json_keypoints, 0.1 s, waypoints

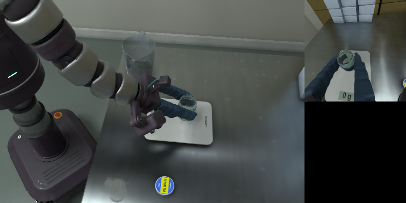R 617 399 846, 42 67 -61, 85 -52 1, 57. Camera 905 34 1503, -48 37 -79, 62 79 -1
{"arm": {"points": [566.3, 318.1, 919.3, 584.1, 419.1, 846.1, 649.5, 378.8, 846.7]}}

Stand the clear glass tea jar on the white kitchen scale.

{"arm": {"points": [566.9, 315.5, 917.7, 591.1, 412.2, 844.3, 643.1, 380.2, 844.7]}}
